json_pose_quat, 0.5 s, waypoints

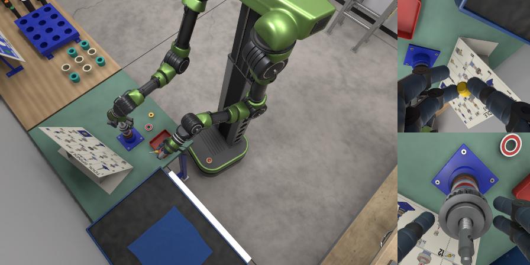R 620 -87 1025, 0 0 -100, -87 49 0, 64, tips 0 -41 146, 12 40 147, -12 40 147. L 525 182 1131, 51 -27 -82, 75 61 26, 12, tips 0 12 146, 12 -24 147, -12 -11 147. Base. Camera 592 595 2257, -23 -33 -92, -86 51 3
{"right": {"position": [0.620, -0.087, 1.025], "rotation": [0.002, -0.504, 0.864, -0.001], "gripper": 0.064, "thumb": [0.000, -0.041, 0.146], "index": [0.012, 0.040, 0.147], "middle": [-0.012, 0.040, 0.147]}, "left": {"position": [0.525, 0.182, 1.131], "rotation": [0.302, 0.442, 0.845, -0.004], "gripper": 0.012, "thumb": [0.000, 0.012, 0.146], "index": [0.012, -0.024, 0.147], "middle": [-0.012, -0.011, 0.147]}, "base": [0.000, 0.000, 0.000]}

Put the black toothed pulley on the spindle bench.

{"right": {"position": [0.620, -0.088, 1.025], "rotation": [0.002, -0.501, 0.865, -0.001], "gripper": 0.034, "thumb": [0.000, -0.031, 0.145], "index": [0.012, 0.030, 0.147], "middle": [-0.012, 0.031, 0.146]}, "left": {"position": [0.524, 0.182, 1.131], "gripper": 0.000, "thumb": [0.000, 0.005, 0.143], "middle": [-0.012, 0.001, 0.143]}, "base": [0.000, 0.000, 0.001]}
